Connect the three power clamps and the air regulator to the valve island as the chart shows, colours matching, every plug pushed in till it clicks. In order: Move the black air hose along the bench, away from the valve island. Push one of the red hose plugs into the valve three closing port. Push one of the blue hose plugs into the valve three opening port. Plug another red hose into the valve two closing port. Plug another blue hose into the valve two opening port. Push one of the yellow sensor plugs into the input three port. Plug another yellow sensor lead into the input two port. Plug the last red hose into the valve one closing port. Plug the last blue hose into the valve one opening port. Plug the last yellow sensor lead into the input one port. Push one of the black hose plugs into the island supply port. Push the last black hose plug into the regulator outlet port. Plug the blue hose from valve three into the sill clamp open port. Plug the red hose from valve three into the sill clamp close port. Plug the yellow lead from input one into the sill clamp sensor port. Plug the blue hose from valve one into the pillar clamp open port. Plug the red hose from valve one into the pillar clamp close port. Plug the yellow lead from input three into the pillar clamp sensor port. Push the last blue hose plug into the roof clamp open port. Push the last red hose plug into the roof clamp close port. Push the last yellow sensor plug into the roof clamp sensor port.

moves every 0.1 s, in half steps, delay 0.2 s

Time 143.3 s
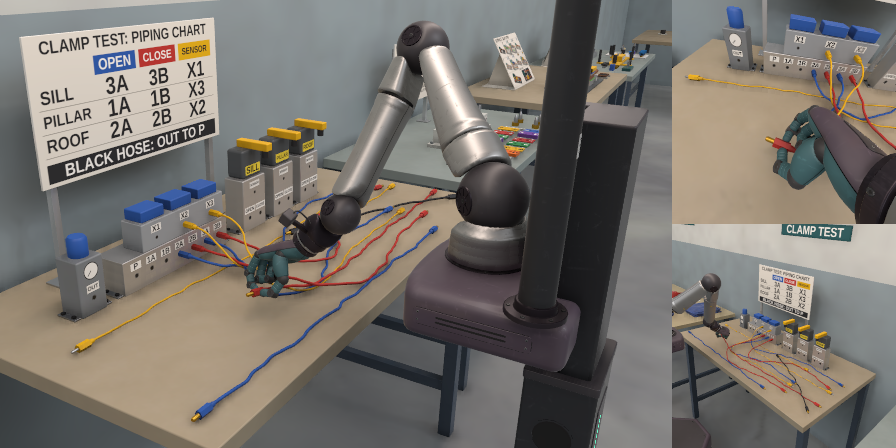C521 R462654550466588468431500572003t518533607i518558608m506545562r490543556l478542550e540538579

R435480543496548505500t501507496i501493497
R435480543497548506500t501508495i500492496e449500471
R435480543497548506500t501507496i500493497e451504475
R437480542496548505500i501494497e452508476
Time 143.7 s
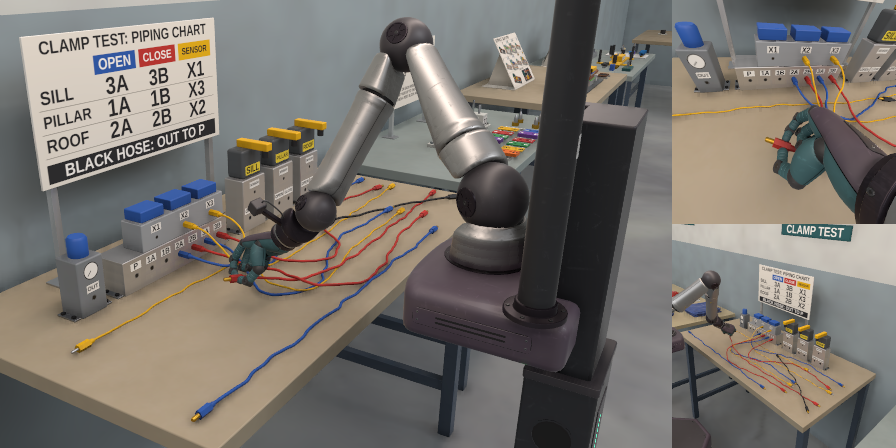C521 R451651557456586476453500588003t518534606i519558607m506545562r490543556l478542550e531536574

R438482542497548504500e452510476
R443488541498548501500
R450494542499548498500t501508496i501492496
R458502540497546495500t501507496i501493496
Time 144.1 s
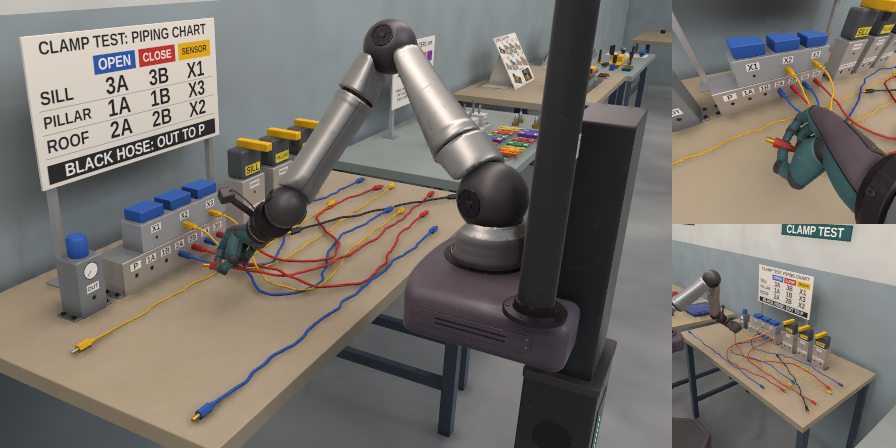C521 R441648564449585486475501597003t518534606i518558608m506545562r490543556l478542550e524537570

R467508539498546492500i501493497
R473514538499546489500
R477516536498546488500
R477520536498546488500
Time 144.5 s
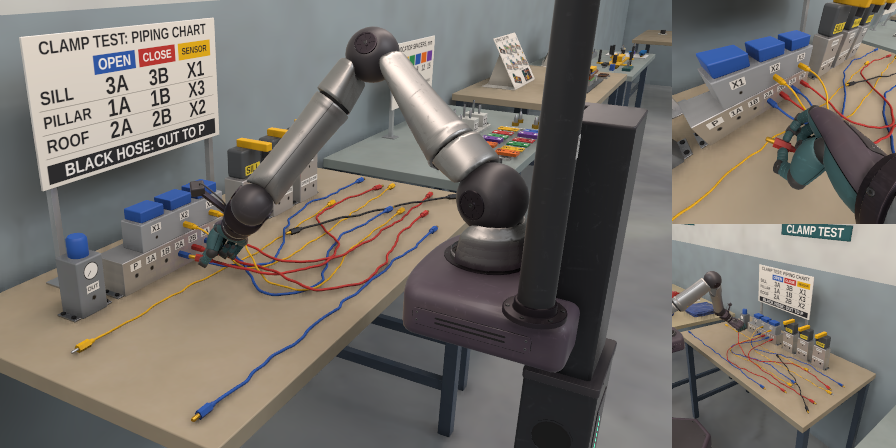C521 R432648572448586500504503600003t518534606i518558607m506545562r490543556l478542550e516540567

R475522537498546488500
R470526540498542488500t501506497
R465532540497536486500
R462536538498528488500
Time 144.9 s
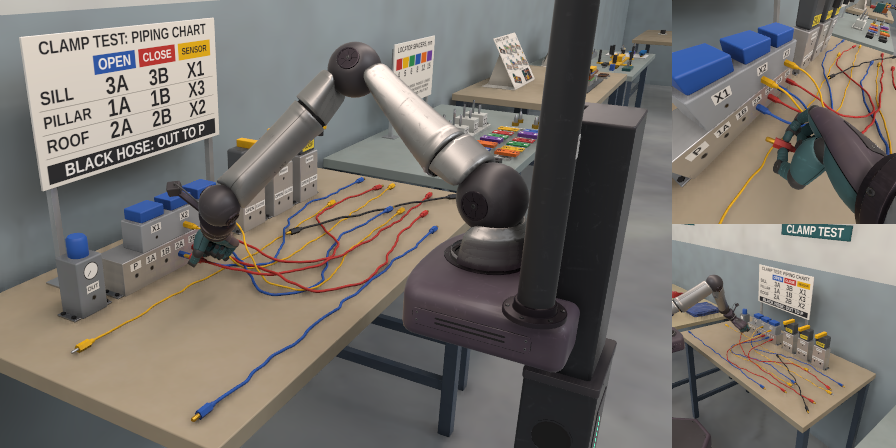C521 R428652579456589511530503595003t518534606i518558608m506545562r490543556l478542550e508548565

R464536534497518490500
R471528526499510494500
R480518518498506497500
R490508510
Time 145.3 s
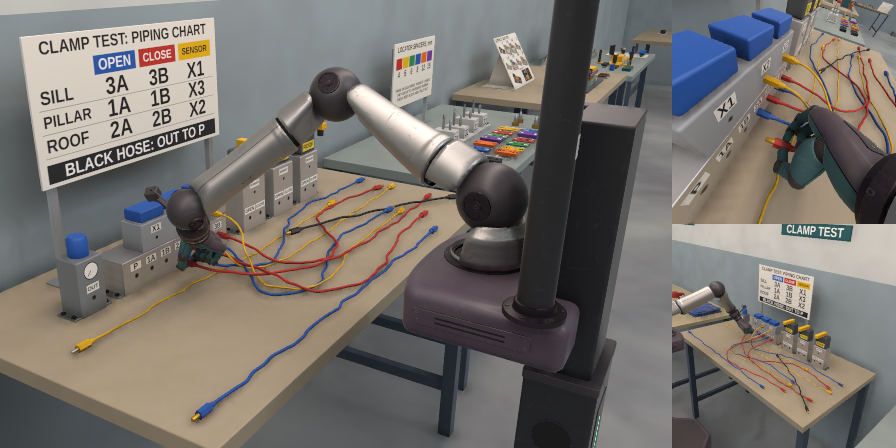C521 R422657585464592517546502589003t518534606i518558608m506545562r490543556l478542550e500559563

hold
hold
hold
hold
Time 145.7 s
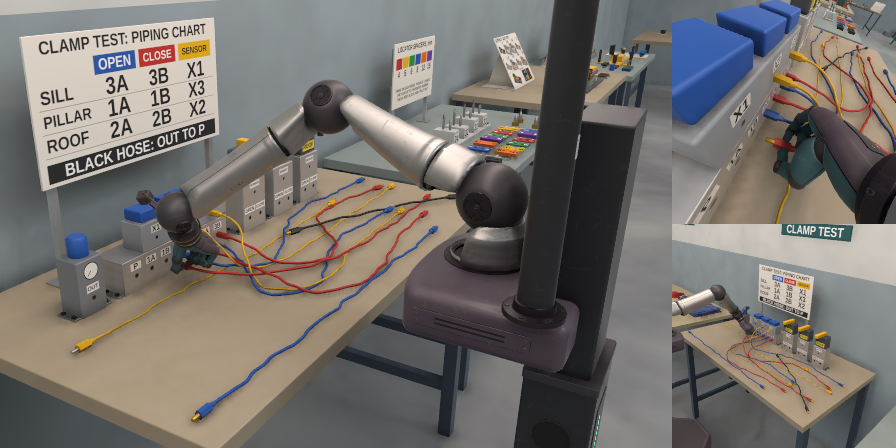C521 R419660588467593517549502587003t518534606i518558608m506545562r490543556l478542550e497563563

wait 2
R497498504500502500500
R492498507501504502500
R485498511
R482496513501504502500
R480496514
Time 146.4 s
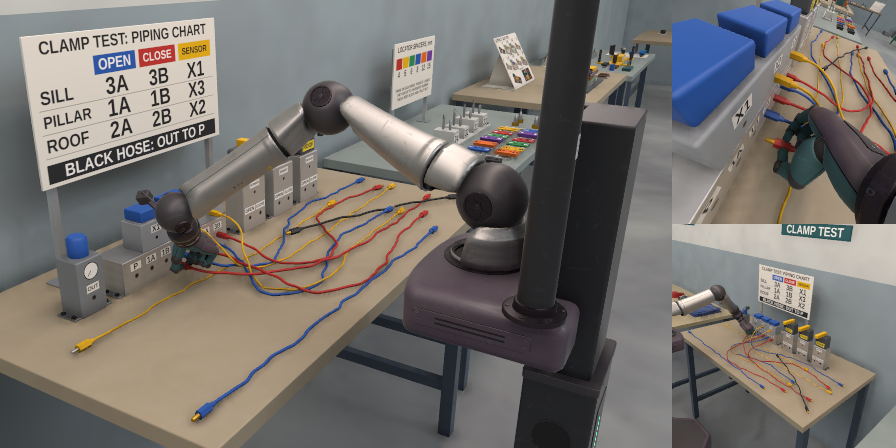C521 R418660588467593517550502587003t518534606i518558608m506545562r490543556l478542550e497564562

R482496513
R484498509
R488498507
R491498505
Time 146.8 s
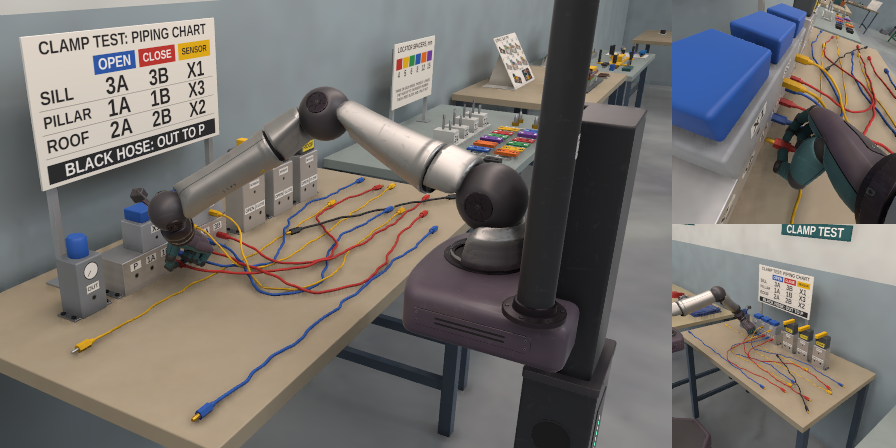C521 R415660590467592518551502586003t518534606i518558608m506545562r490543556l478542550e495566562

R493498504
R495498503t503508496i502492496
Rt503510495i502490494
Rt503511494i502488493
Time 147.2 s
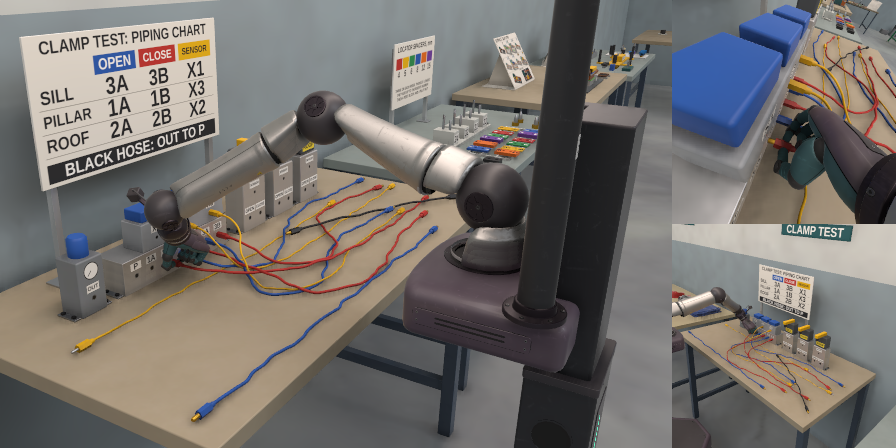C521 R413660591467592518551502586003t517534606i518558608m506545562r490543556l478542550e495568561

Rt503513493i502487493
Rt504515492i503486492
hold
Ri501485491
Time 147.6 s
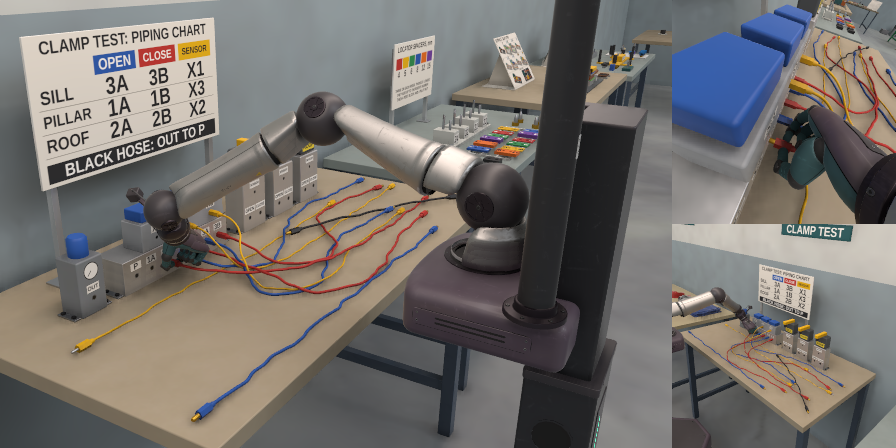C521 R413660591467592518551502586003t518534606i519558607m506545562r490543556l478542550e494568561

Ri502486492
hold
hold
hold
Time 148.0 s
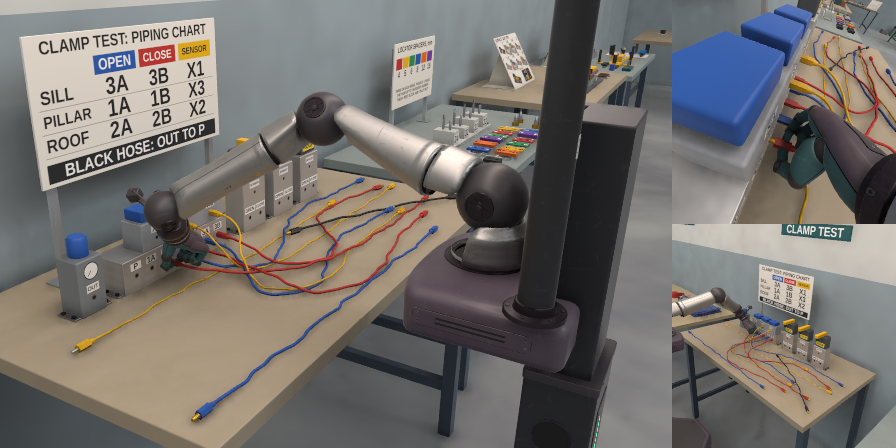C521 R413660591467592518551502586002t518534606i520557607m506545562r490543556l478542550e494568561

R498494501t503518489i501483490
R497494502503500501500t503521486i502481487
R493492504506500499500t504522486
R490492506510500497500t505523485i504479487
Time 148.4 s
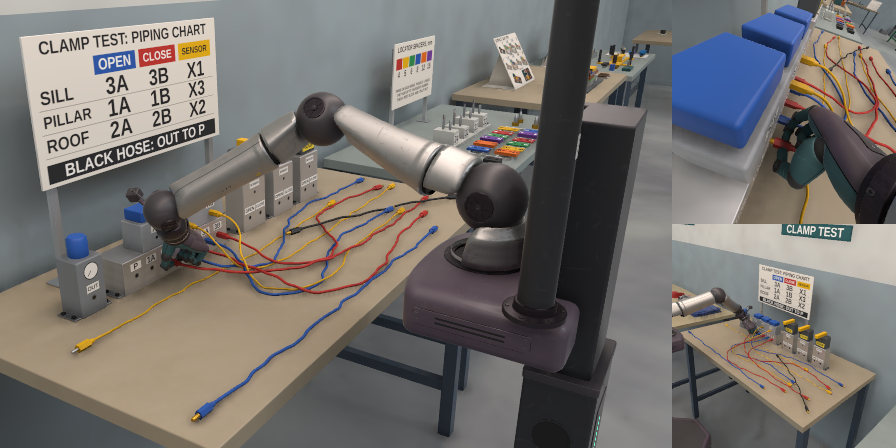C521 R413660592467592518551502586002t519534606i520557607m506545562r490543556l478542550e494568561

R488492507512500498500
R484492509514500497500
R483492507515500498500
R482490508517500497500
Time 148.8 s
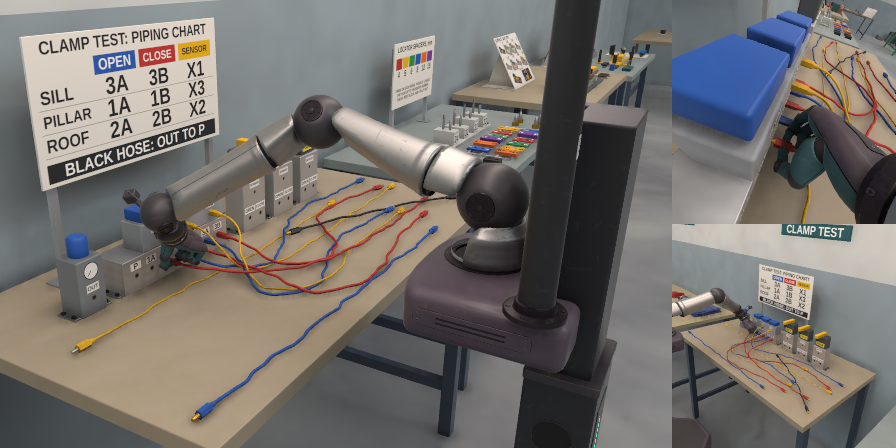C521 R412660592468592522551497586002t518534606i518557607m506545562r490543556l478542550e493570559

R483492507517500497500t504522486i505479485
R482492505516498496500
R483494507514498497500
R485496506512498498500
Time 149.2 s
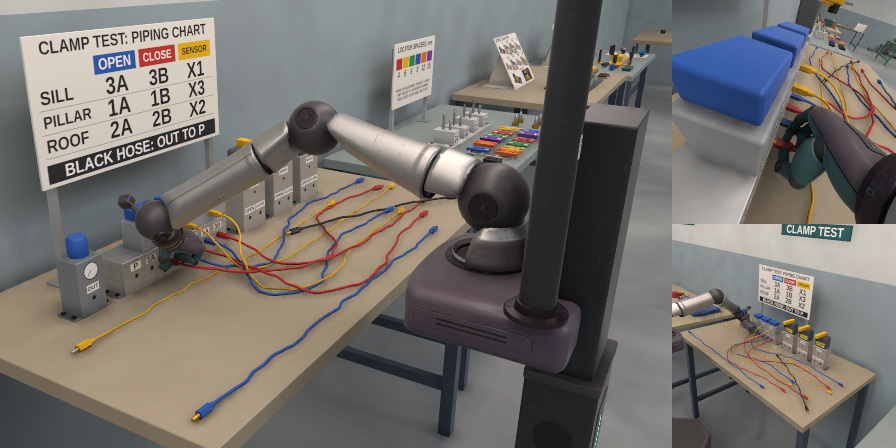C521 R411660592470591529551490585002t517535606i518558608m506545562r490543556l478542550e490572556

R485496506
R490496503506500499500
hold
hold
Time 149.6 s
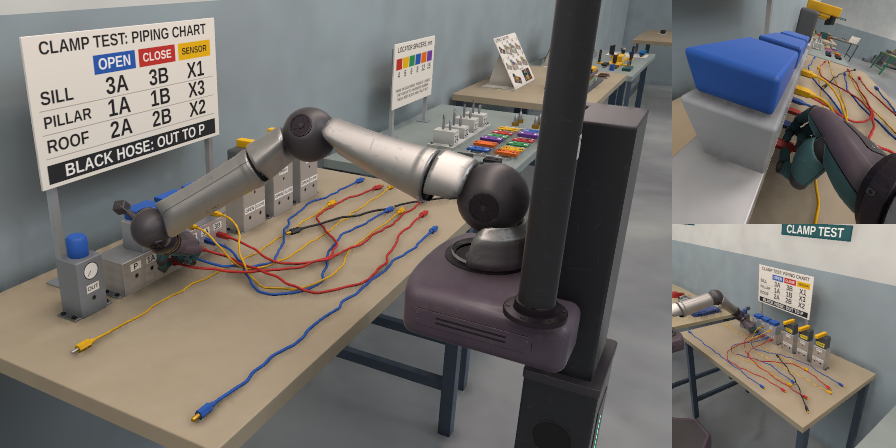C521 R410660593472589535551483584001t515535606i518558608m506545562r490543556l478542550e488574553

hold
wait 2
R494496501t503512494i503488493
R497496502t500499500i500499500
R497498502t500498500i499501500
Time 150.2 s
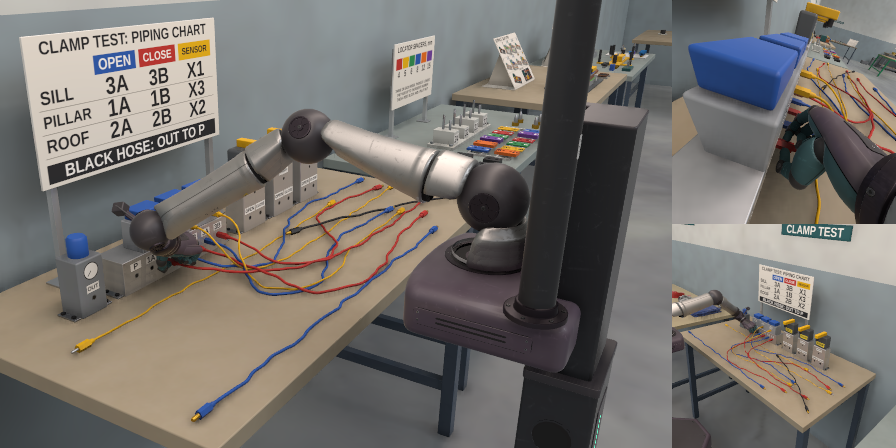C521 R410660593472589537551481584001t515535605i518558608m506545562r490543556l478542550e488575552

R501498502t500495500i495503499
Rt501493502i498506499m500499503r500499502l500499501
Rt502495501m500499506r500498506l501498505
Rt502498501i499504500r500499505l500499504
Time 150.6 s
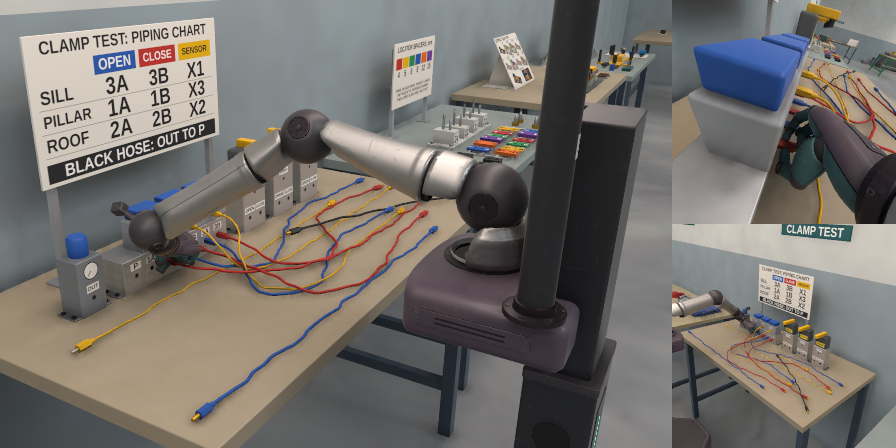C521 R409660594472588537551481584004t515534605i519560609m506545562r490543556l478542550e488575552

Ri499500500m500500506r500499503l501498504
Rt501501500m500500506r500500502l500499504
Ri500499500l501499504
Rm500499504r500500502l500500503
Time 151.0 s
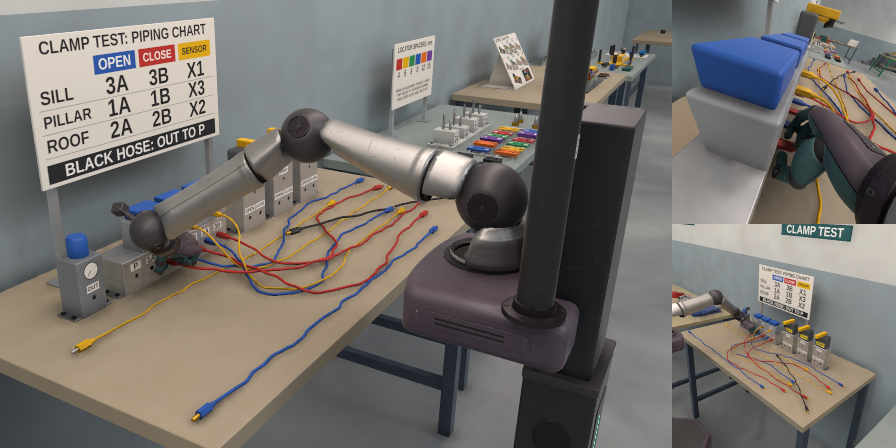C521 R410660593472589537550481584012t517528607i517566608m506544569r490541561l478540555e488574553

Rm500500503r500500502
R504496500t500499500i500501500l500500501
R507488496m499501503r500500502
R516476488
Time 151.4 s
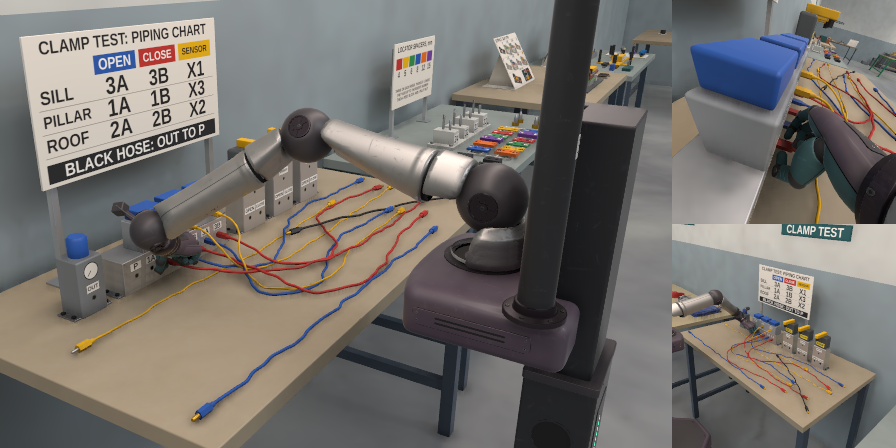C521 R410660593472589537550481584010t517529606i517565608m507543573r490541564l478539559e488574553

R530460476m500500501r500500502
R551448460m500500499
R573446443499498498500
R580452425499488498500m500500499
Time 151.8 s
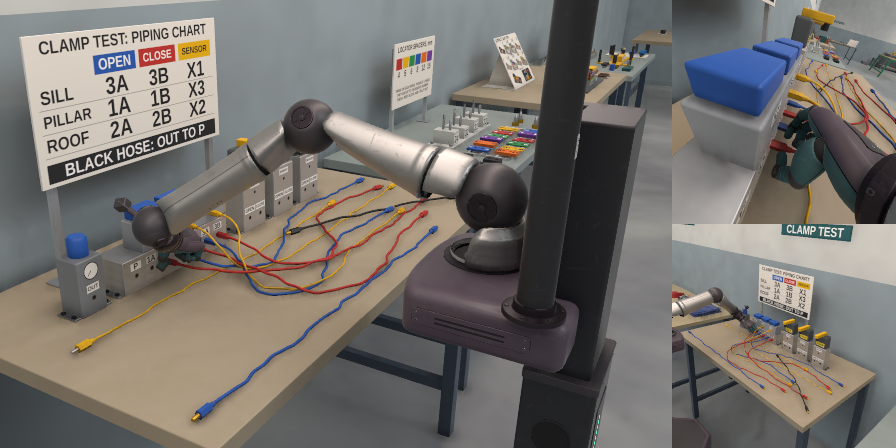C521 R413656591472589537550481584012t517528606i517566608m506544575r490541566l479539559e489570553

R574466410496476497500
R560480399495464498500
R545490397494456497500
R536496397492454498500
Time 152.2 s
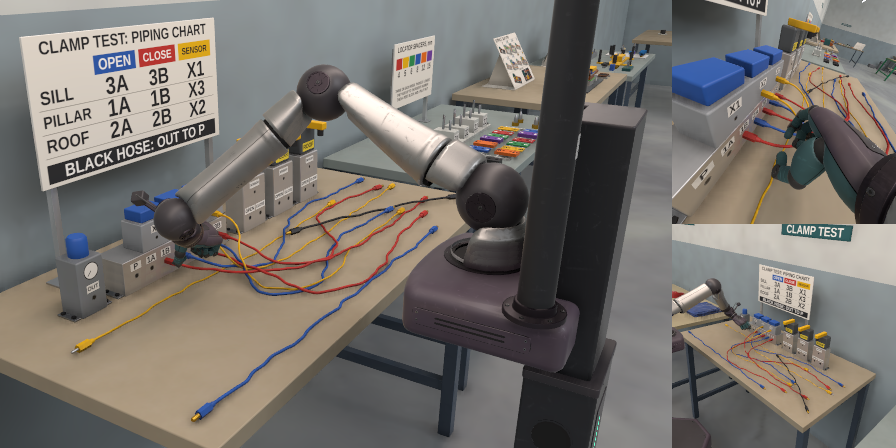C521 R424649579470589534543481588012t517528606i518566608m506544574r490541566l479539559e495555554

R532498397492452498500e524458493
R530498398492452498500e522464494
R530498398494452497500e519468494
R530498398495452498500
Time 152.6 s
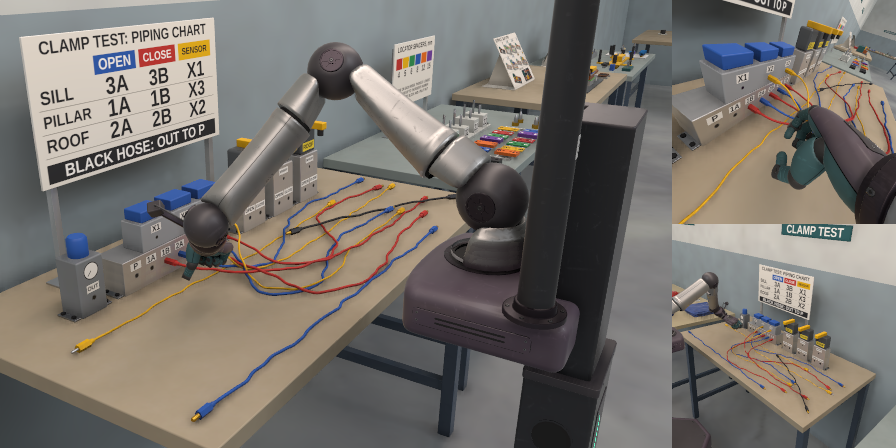C521 R430648561463590522519484597012t517528606i518566608m506544574r490541566l479539559e500545553

R530500398495452498500
R530498398493452499500
R528498399492452498500
R528498399492452498500
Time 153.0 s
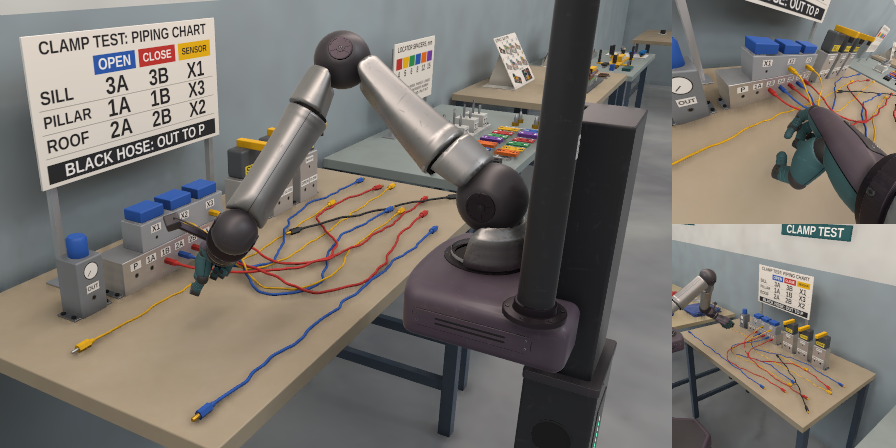C521 R434648544460591509492487599012t517528606i518566608m506544574r490541566l479539559e503540551

R528498399492452498500
R528498399493452499500
R528500399493452499500
R528498399493452499500e503494496
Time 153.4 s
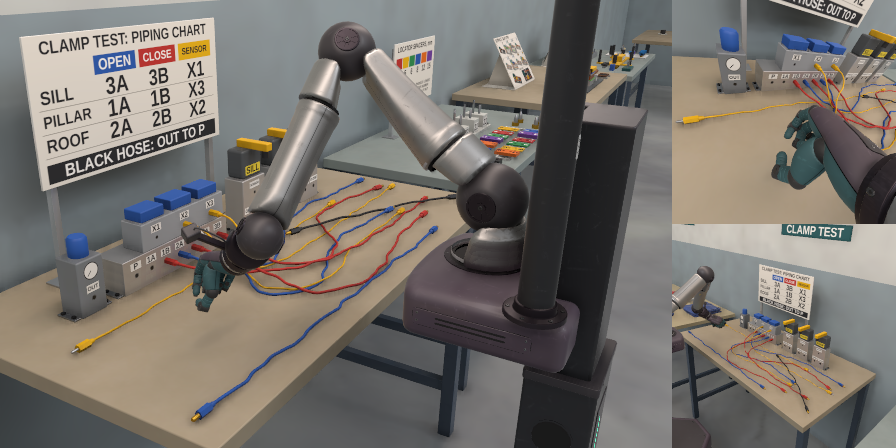C521 R438648529461592496469491595012t517528606i518566608m506544574r490541566l479539559e505536549

R528498399494452497500
R528498399494452497500
R528498399492450498500
R530500398493450499500
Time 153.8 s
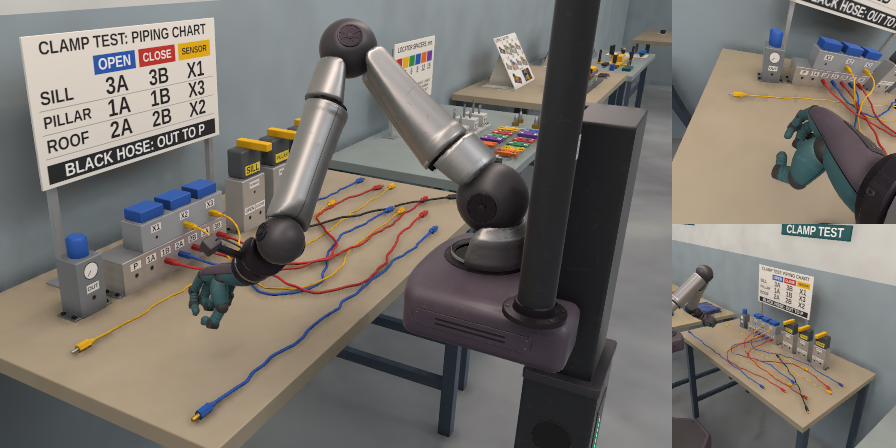C521 R442648509466592481441495581012t517528606i517566608m506544574r490541566l479539559e505535547

R529502397493452499500
R529512397495458498500
R526526400495466498500e461538483
R524538413496476500500
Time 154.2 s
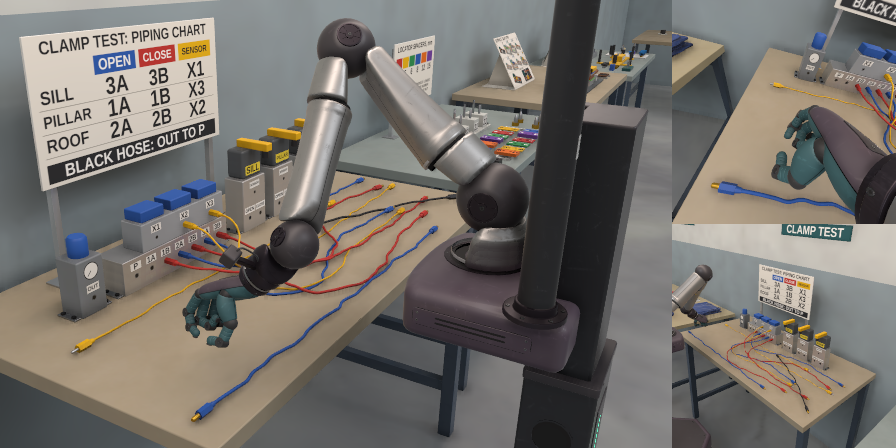C521 R446648494473591470423498564012t517528606i517566608m506544574r490541566l479539559e504535546

R520542429
R515538450
R513528465
R510518481500500500500
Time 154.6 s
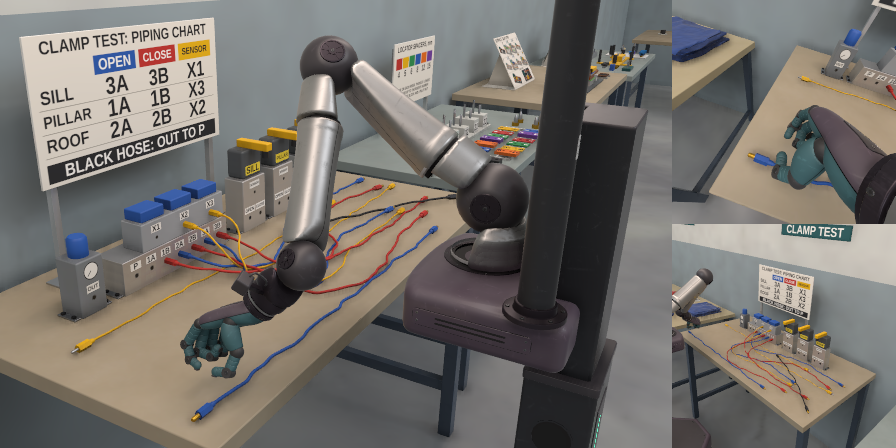C521 R451654478478591464414500551012t517528606i518566608m506544574r490541566l479539559e497541542

hold
hold
hold
hold
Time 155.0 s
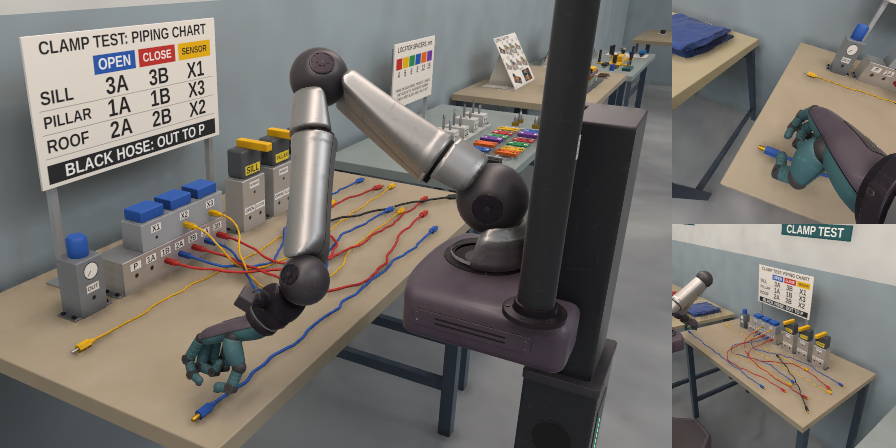C521 R452657474478591464414500551012t517528606i518566608m506544574r490541566l479539559e493546539

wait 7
R502504499
R501512497
R499526494
R498536492
R497540490
R499538489
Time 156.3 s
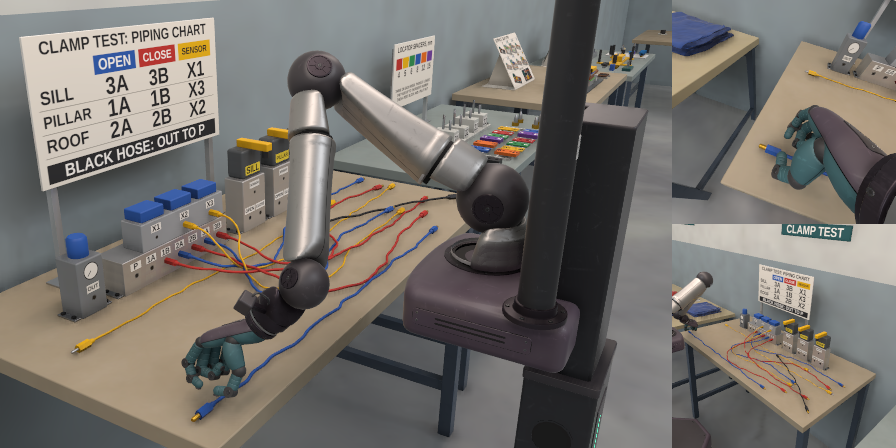C521 R451659474478591464414500551012t517528606i517566608m506544574r490541566l479539559e492548538

R499530494
R500522496
hold
hold
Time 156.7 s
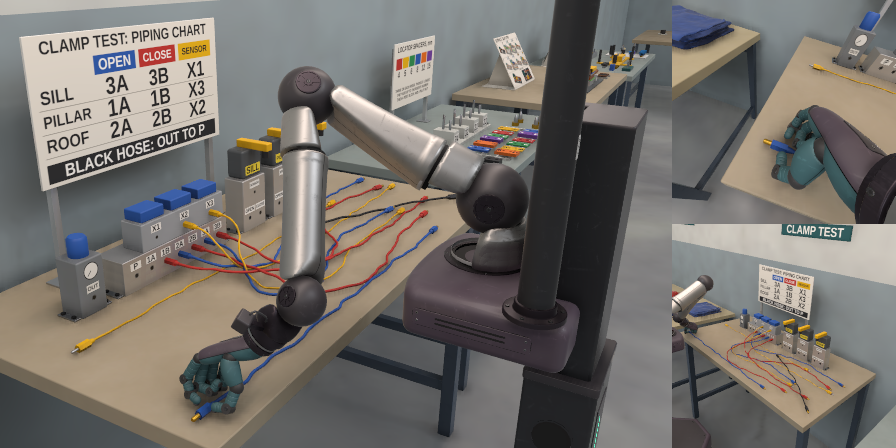C521 R451665472479591464414500551012t517528606i517566608m506544574r490541566l479539559e488554537

hold
Rt500504500i500495500
hold
Ri500495500
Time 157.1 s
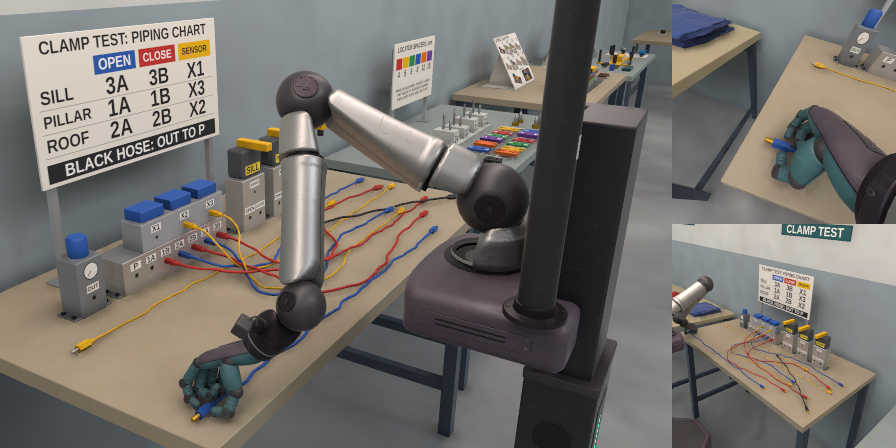C521 R451667472478591464414500551012t517528606i518566608m506544574r490541566l479539559e487555536

Rt500503500i501495500
Ri501495500
Rt500498500i500499500
Rt500505498i501494497m500500499r500500499l500500499
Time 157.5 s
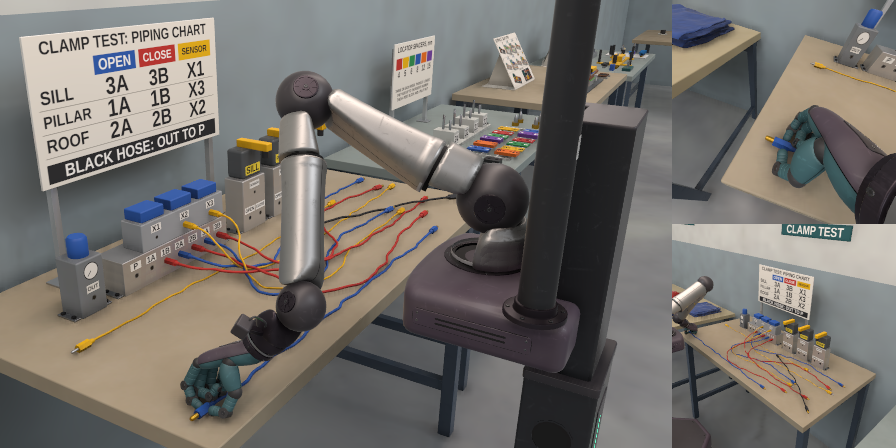C521 R450667472478591464414500551005t518532606i518561608m506544574r490541566l479539559e487555536

Rt501513494i502488493m500500497r500500497l501500497
Rt502518490i503484489m500500497
Rt502517491i503485490m500500497r500500497l501501497
Rt502518491i503483491m500500497r499500497l501500497
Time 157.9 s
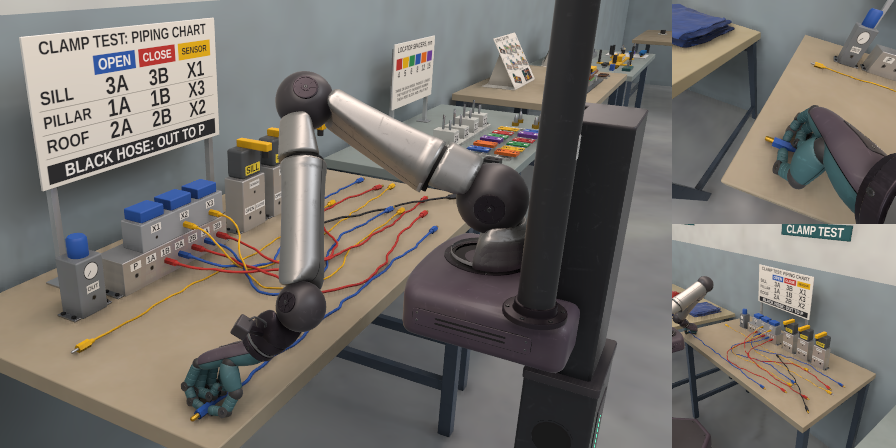C521 R450667472478591464414500551003t518533605i519558607m506544573r490541565l479539558e487555536

Rt502516492i502485493m500500497l500500498
Rt502518490i503483491m500500497r500500497l500500498
Rm500500497l500500498
Rm500500497r500501497l500501498
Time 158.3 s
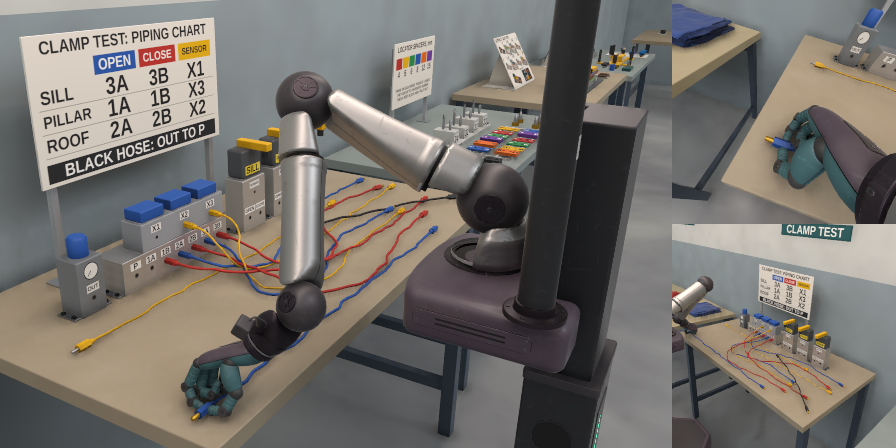C521 R451667472478591464414500551001t518534606i519557607m506544568r490540561l479539555e487555536

R503500501t502517490i503484491m500500497l500501498
R503492501
R501478502498500501500t502516491i503485492m500501498r500501498l500501499
R498456505497502502500t502514492i502487493e519472517
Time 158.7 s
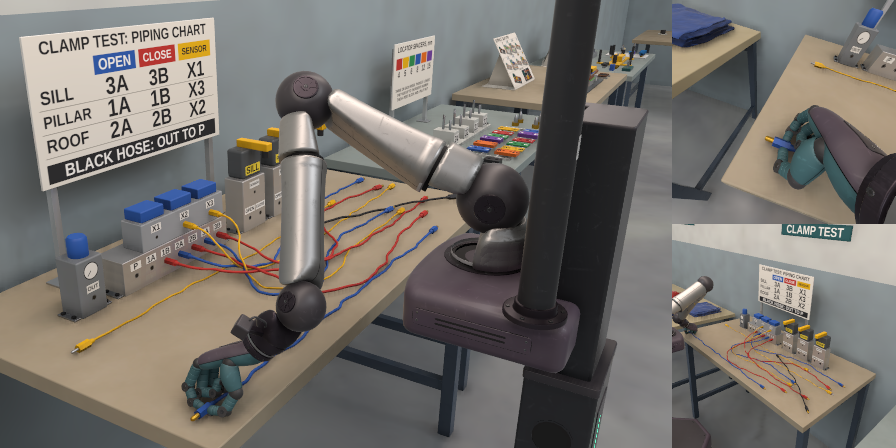C521 R451667472478591464414500551001t518534606i519558607m506544564r490541558l479540552e487555536

R493438513495506503500t501510495i501491496m500501498l500501499e528456521
R480436530495518503500t501506497i501494498r500501499l500501499
R464444550494530506500t501507496
R450458567494540506500
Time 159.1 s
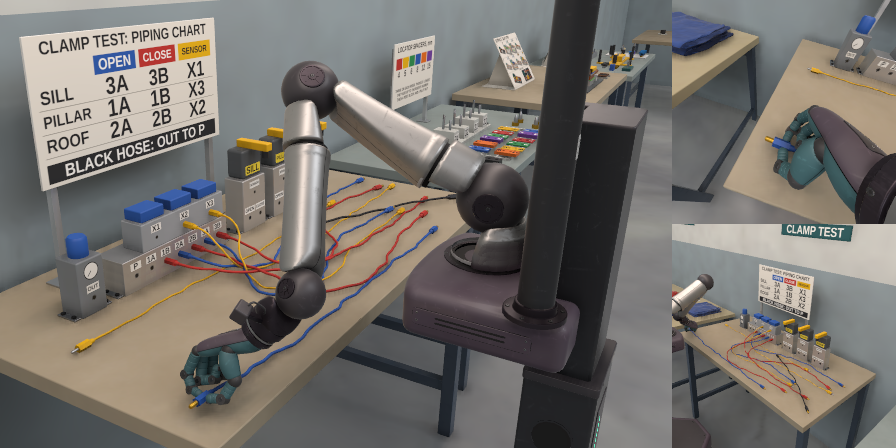C521 R450661473477590463415500553002t518534606i518558607m506545562r490542556l478541551e490551538

R443470578496544505500m500500501
R440476582496546505500
R440480582496548505500e507500517
R440480582496548505500e505506518
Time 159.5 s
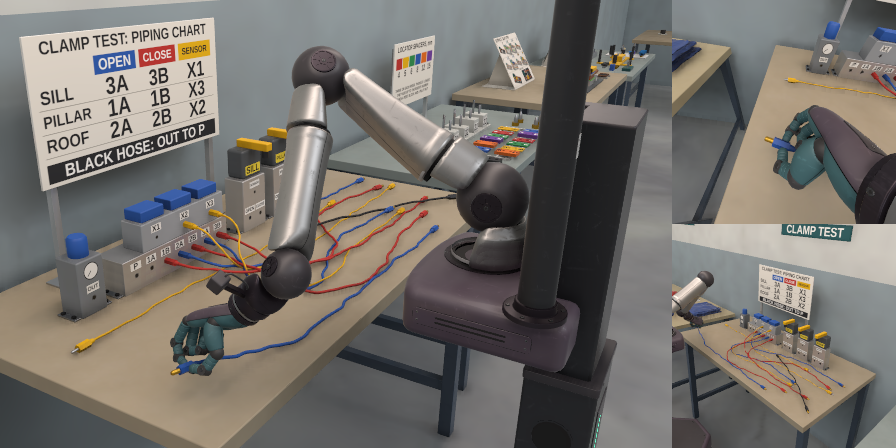C521 R441654483467588466428500570003t518534606i519558608m506545562r490543556l478542550e494546541

R440480582496548505500
R440480582496548505500
R439480580497548506500
R439482580497548506500
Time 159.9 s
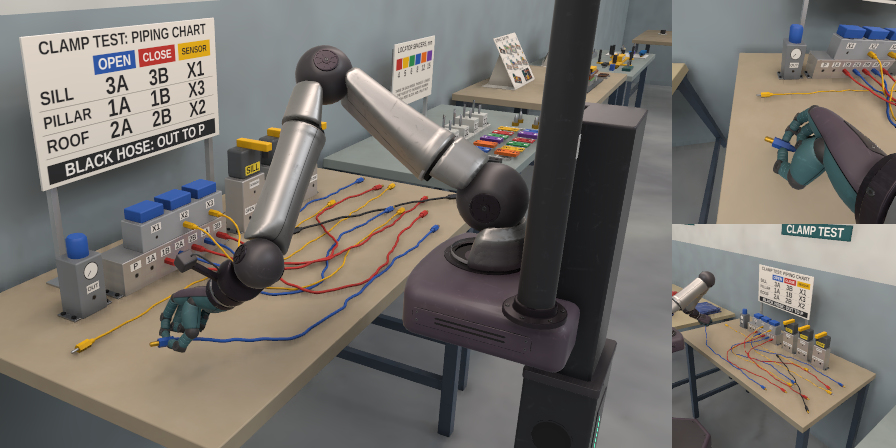C521 R432651496458586473447500585003t518534606i519558608m506545563r490543556l478542550e495546544

R440482582496548505500
R449484588497548502500
R458488597498548501500
R474498609498548497500
